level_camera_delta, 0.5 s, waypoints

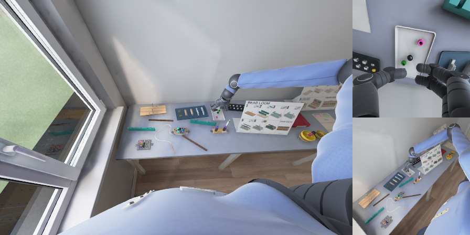R 368 777 697, 7 94 32, -99 10 -8, 19, tips 0 -22 158, 15 20 160, -15 20 160. Camera 844, 0 79 61, 100 0 0

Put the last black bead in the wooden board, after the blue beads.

R512524505500500500501t500500500i500500500m500500500
